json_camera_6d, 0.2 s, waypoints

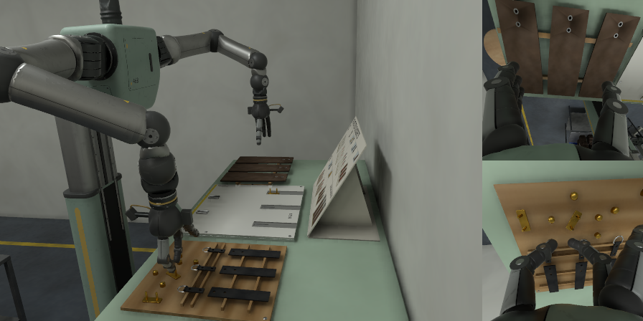R -152 227 862, 8 93 37, 19 -38 91, 16, tips 0 -18 145, 23 103 129, 0 16 147, -23 100 131. L 87 -99 1621, 5 96 27, -21 28 -94, 126, tips 0 76 145, 23 -74 147, 0 -74 147, -23 -74 147. Base. Camera 505, -6 -96 -28
{"right": {"position": [-0.152, 0.227, 0.862], "rotation": [-0.979, 0.002, 0.202, 0.186, -0.378, 0.907], "gripper": 0.016, "thumb": [0.000, -0.018, 0.145], "index": [0.023, 0.103, 0.129], "middle": [0.000, 0.016, 0.147], "ring": [-0.023, 0.100, 0.131]}, "left": {"position": [0.087, -0.099, 1.621], "rotation": [0.977, 0.006, -0.212, -0.205, 0.279, -0.938], "gripper": 0.126, "thumb": [0.000, 0.076, 0.145], "index": [0.023, -0.074, 0.147], "middle": [0.000, -0.074, 0.147], "ring": [-0.023, -0.074, 0.147]}, "base": [0.000, 0.000, 0.000]}

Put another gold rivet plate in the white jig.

{"right": {"position": [-0.183, 0.256, 0.807], "rotation": [-0.979, 0.007, 0.204, 0.186, -0.375, 0.908], "gripper": 0.016, "thumb": [0.000, -0.018, 0.145], "index": [0.023, 0.102, 0.129], "middle": [0.000, 0.016, 0.146], "ring": [-0.023, 0.103, 0.128]}, "left": {"position": [0.088, -0.099, 1.622], "rotation": [0.975, 0.000, -0.221, -0.212, 0.285, -0.935], "gripper": 0.126, "thumb": [0.000, 0.076, 0.145], "index": [0.023, -0.074, 0.147], "middle": [0.000, -0.074, 0.147], "ring": [-0.023, -0.074, 0.147]}, "base": [0.000, -0.001, 0.000]}
